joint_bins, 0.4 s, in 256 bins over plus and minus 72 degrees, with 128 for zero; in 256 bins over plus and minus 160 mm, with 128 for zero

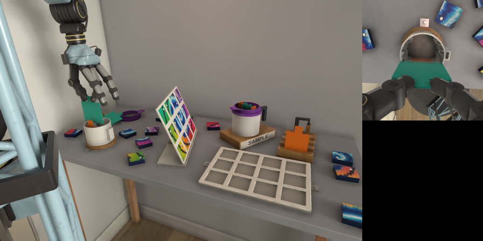R joints 53 5 18 132 -3 43 109, 411 -253 195, 0 -2 -100, -78 -63 1, 17, tips 0 -22 176, 30 95 176, 0 19 178, -30 94 177. Torso joints 445. Base. Camera -460 -209 420, 84 -38 -39, -43 -90 -5

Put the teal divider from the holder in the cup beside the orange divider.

133 129 134 129 125 125 131 4 128 128 128 128 128 128 128 128 128 128 128 128 129 128 128 128
